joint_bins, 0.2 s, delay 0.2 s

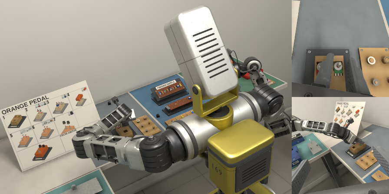R joints 11 32 27 143 -83 82 -12, 339 -171 307, 49 84 -23, 86 -50 -3, 110. L joints 77 34 -94 87 -138 48 59, 620 112 68, 68 -18 -71, -26 -97 0, 24. Torso joints 433. Base. Camera -596 510 982, 77 -34 -53, -48 -87 -14

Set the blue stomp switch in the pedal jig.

129 128 127 128 128 128 129 255 141 140 124 147 135 135 132 56 128 128 128 128
